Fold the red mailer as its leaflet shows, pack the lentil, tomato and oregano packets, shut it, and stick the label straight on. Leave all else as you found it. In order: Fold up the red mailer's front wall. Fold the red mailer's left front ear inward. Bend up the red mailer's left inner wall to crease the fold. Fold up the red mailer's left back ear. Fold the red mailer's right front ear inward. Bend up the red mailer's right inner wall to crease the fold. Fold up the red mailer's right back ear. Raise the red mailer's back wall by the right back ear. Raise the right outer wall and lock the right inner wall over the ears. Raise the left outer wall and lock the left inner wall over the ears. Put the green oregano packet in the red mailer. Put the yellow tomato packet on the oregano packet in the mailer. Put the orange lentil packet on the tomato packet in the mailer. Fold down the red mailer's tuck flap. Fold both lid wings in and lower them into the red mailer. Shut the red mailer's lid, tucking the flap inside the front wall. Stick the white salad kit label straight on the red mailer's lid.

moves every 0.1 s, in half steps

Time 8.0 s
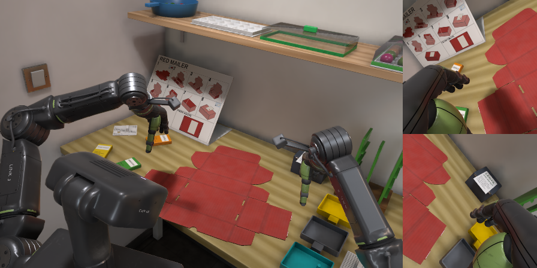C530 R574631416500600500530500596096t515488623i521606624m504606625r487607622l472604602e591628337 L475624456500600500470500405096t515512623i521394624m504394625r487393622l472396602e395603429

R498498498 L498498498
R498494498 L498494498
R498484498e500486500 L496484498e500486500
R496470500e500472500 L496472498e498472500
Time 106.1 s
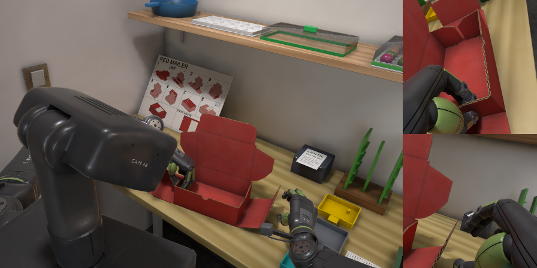C530 R568656423489563577542433561042t515518625i523575625m506575625r490540566l479539559e595609311 L493668455499599485401501514000t513460623i523451624m507447625r490457556l478458550e407615430

R521526492504512506500
R508514497
hold
hold
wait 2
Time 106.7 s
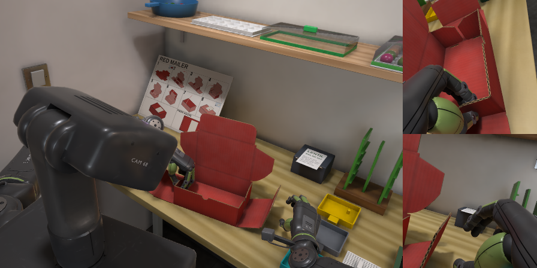C530 R570659422490562578545433559042t515518625i523575625m506575625r490540566l479539559e595612310 L493668455499599485401501514000t513460623i523451624m507447625r490457556l478458550e407615430

hold
hold
R498498500
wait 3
R492506505500502500500
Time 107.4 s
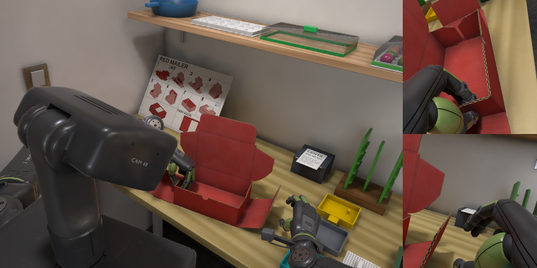C530 R570659422490562578545433559042t515518625i523575625m506575625r490540566l479539559e595612310 L493668455499599485401501514000t513460623i523451624m507447625r490457556l478458550e407615430

R483512509
R473520512500504500500
R467526515500506500500
R463524517
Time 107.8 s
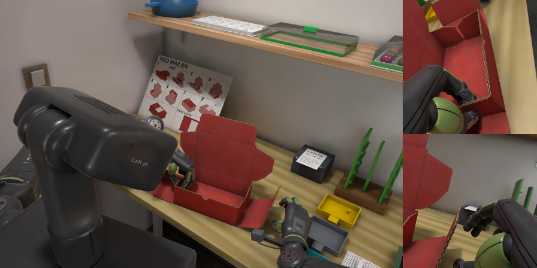C530 R564663424492562578547433558042t515518625i523575625m506575625r490540566l479539559e595614318 L493668455499599485401501514000t513460623i523451624m507447625r490457556l478458550e407615430

R467514517
R471498516498496498500
R475486514498492496500
R475476516495484492500i501499500
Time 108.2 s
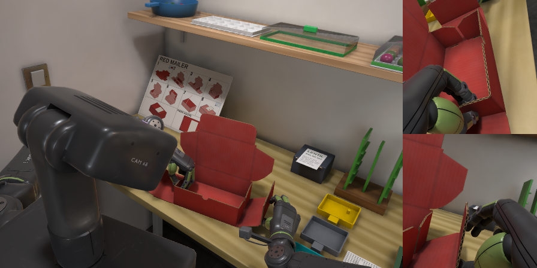C530 R559664427492562578546433559043t515518625i523576625m506575625r490540566l479539559e594615323 L493668455499599485401501514000t513460623i523451624m507447625r490457556l478458550e407615430

R473472518491476485500t500501500
R472474520490470479500e500462504 Le510512501
R472478522490464473500
R470480524494458471500
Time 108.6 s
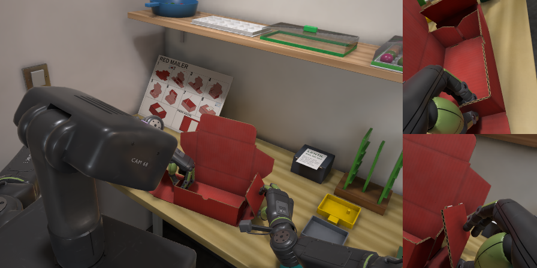C530 R552658431486569571520432571042t515518625i524575625m506575625r490540566l479539559e594607324 L493668455499599485401501514000t513460623i523451624m507447625r490457556l478458550e407615430

R468482524496454474500
R470486522496450476500
R472488520496450478500i500500501
R479494512495462484500
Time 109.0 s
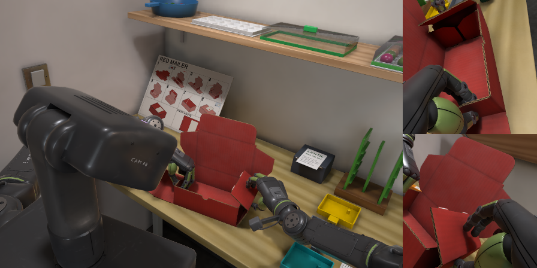C530 R545655435475575561481434573042t515518625i524575625m506575625r490540566l479539559e594608325 L493668455499599485401501514000t513460623i523451624m507447625r490457556l478458550e407615430

R487500509495476490500
R489500507494482494500t500501499
R496500506496482494500e492584493
R496500506497482492500i500499499e490570499
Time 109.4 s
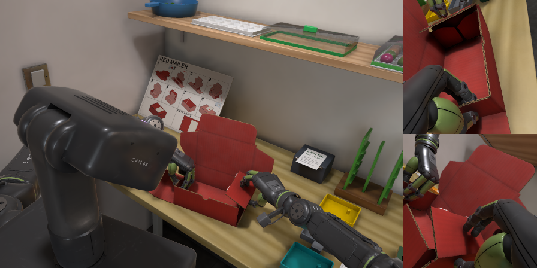C530 R543655436471579555467438571042t515518624i524575626m506575625r490540566l479539559e593621324 L493668455499599485401501514000t513460623i523451624m507447625r490457556l478458550e407615430

R491498507493478491500
R485496513487466487500
R481500517479458482500t500501501
R481504515476456478500
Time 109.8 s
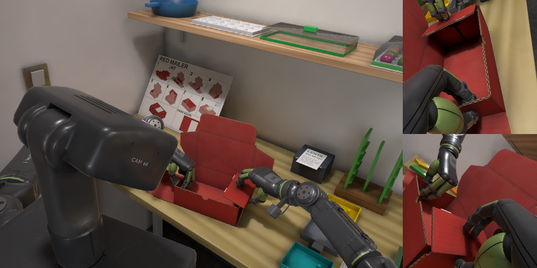C530 R542656438468585542448447567042t515518624i524575625m506575625r490540566l479539559e590627332 L493668455499599485401501514000t513460623i523451624m507447625r490457556l478458550e407615430

R483506513472460472500
R485512511471466466500t501501500
R485518511471472462500
R485522511471480460500i500501500
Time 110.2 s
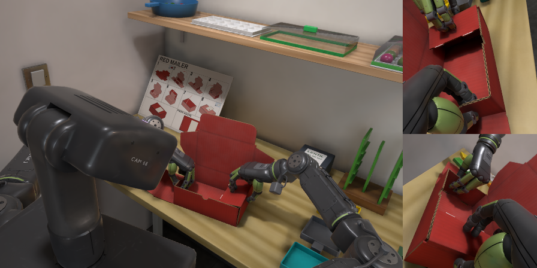C530 R539658439480597516422474556041t515519625i524574625m506575625r490540566l479539559e583620350 L493668455499599485401501514000t513460623i523451624m507447625r490457556l478458550e407615430

R485522511473488460500m501500500e459452563
R489518507479492466500
R494512506488496479500t499501499 L494528494
R498508502495498492500 L494528494
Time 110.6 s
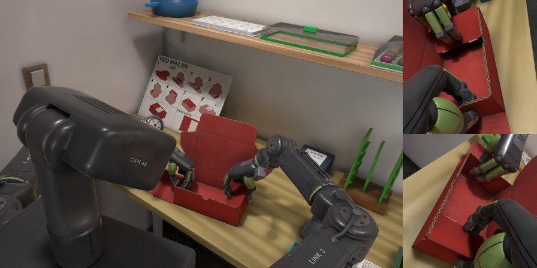C530 R537662441506600496414507550044t515517625i524575625m507575625r490540566l479539559e576613361 L493668455499599485401501514000t513460623i523451624m507447625r490457556l478458550e407615430

hold
Rt500501500
Rt500506500i500498500m499497500r500501499
Rt500508500i500497500r500501498l500500499
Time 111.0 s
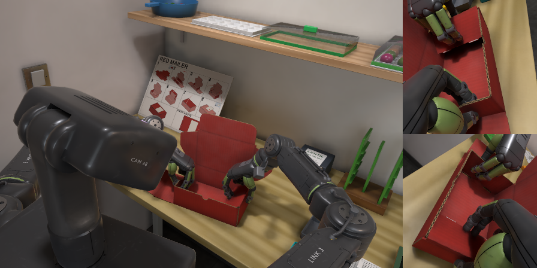C530 R537663441507600496414508550042t515518624i524575625m507575625r490540566l479539559e575613361 L493668455499599485401501514000t513460623i523451624m507447625r490457556l478458550e407615430

Rl500500498 L494524494
R502502498t500508499i500497500m500495499r500500498 L492520493
R502504498502500502500t501509499i499497500m500494499 L492514493
R504504496502500504500t500510498i499496499m500493498r500500498l500501499 L492510493
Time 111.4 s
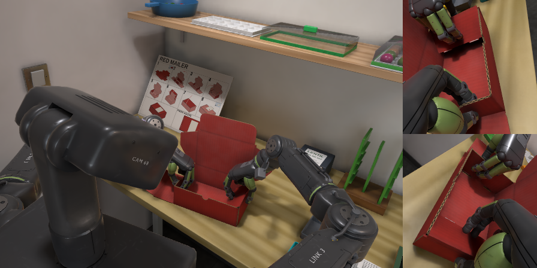C530 R538663441506600496414507550036t515521624i523571625m506573625r490540563l479539557e576613360 L493668455498599484401500514000t513460623i523450624m507447625r490457556l478458550e407615430

R504504496502500504500t500511498i499496499m500493498 L495508492
R504504494504500504500t500511498i500496499m500494499 L495506492
R502502494t500511498i500497500m500494499l501500499
R502502494502498504500t500511498i500496500m500494499
